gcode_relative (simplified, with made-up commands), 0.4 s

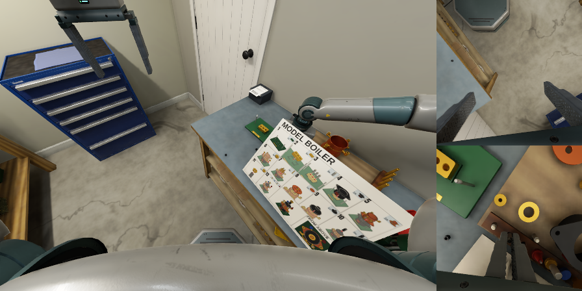R 553 -343 48, 0 0 -100, -45 -89 0, 9. L 568 275 442, 0 0 -100, -16 99 0, 128. Base. Camera 130 -1 658, 59 0 -81, 0 -100 0

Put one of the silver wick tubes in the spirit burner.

T1 G91 G1 X1.5 Y0.1 Z85.3 A0.0 B0.0 C0.0 S6.0
T2 G91 G1 X-0.3 Y-0.1 Z0.2
